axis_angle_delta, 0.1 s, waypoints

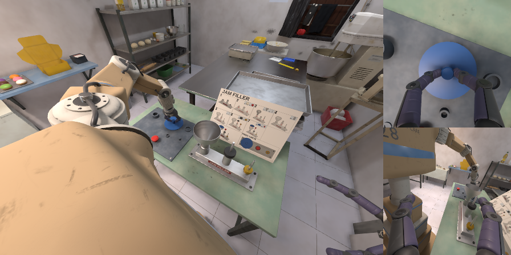R 348 -71 1096, -50 85 -14, 84 52 16, 126, tips 0 -74 146, 0 74 147. L 344 658 825, 22 21 -95, 69 -72 0, 18, tips 0 19 145, 0 -16 145. Base. Head 54 47. Camera 66 67 1438, 41 55 -73, 80 -59 0

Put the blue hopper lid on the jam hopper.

right position: 0.0 -0.1 0.0; rotation: 0.60 -0.76 -0.25 0.1
left position: 1.1 -1.0 5.7; rotation: -0.12 -0.98 0.18 0.1; gripper: 0.4; thumb: 0.0 -1.9 -0.8; index: 0.0 2.8 -1.3
base: 0.1 0.0 0.0
head: -0.8 0.1
